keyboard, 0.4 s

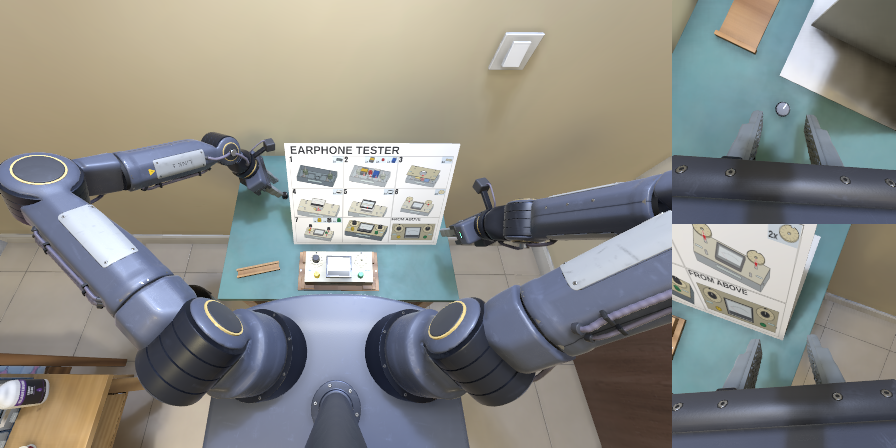R 304 660 323, -18 91 38, 91 0 41, 47. L -181 716 490, 40 91 14, 34 0 -94, 43. Base. Head 0 63. Camera 1563, 0 89 45, 100 0 0

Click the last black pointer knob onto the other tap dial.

L> d11 f32 w5 x3
